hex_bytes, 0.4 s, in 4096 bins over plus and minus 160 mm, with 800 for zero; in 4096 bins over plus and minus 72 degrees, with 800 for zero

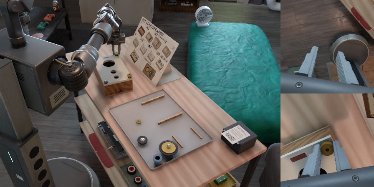R -145 973 1577, 0 100 0, 99 0 16, 24. L -693 840 1574, 0 100 0, 87 0 -50, 36. Base. Camera 1892, 0 64 77, 100 -1 0

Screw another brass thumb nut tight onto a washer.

800806802800807D55DA0800800800800800800AB5800800800
